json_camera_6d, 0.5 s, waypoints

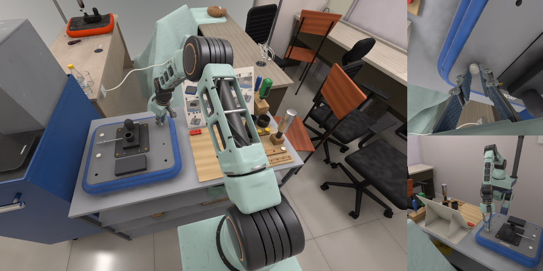R -234 -74 926, -27 46 84, -52 67 -53, 19. Base. Camera 774, 0 -63 -78
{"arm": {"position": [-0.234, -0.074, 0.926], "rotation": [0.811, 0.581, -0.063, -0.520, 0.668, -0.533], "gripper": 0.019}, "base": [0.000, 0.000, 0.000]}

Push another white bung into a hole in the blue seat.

{"arm": {"position": [-0.233, -0.066, 0.937], "rotation": [0.812, 0.580, -0.065, -0.520, 0.667, -0.533], "gripper": 0.012}, "base": [0.000, 0.000, 0.000]}
